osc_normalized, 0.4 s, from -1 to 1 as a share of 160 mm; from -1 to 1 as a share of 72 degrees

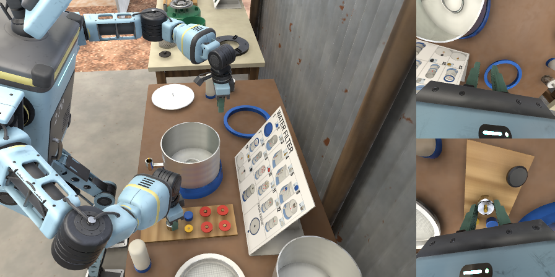R 418 -239 40, -1 0 -100, -43 90 1, 37. L 607 131 222, 0 1 -100, -5 100 1, 26. Base. Camera 517 -806 962, 3 72 -69, 100 -5 -1

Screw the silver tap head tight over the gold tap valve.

[-0.004, 0.007, 0.117, 0.000, 0.000, 0.000, 0.51, 0.000, 0.000, 0.000, 0.000, 0.000, 0.000, 0.54, 0.000, 0.000, 0.000]
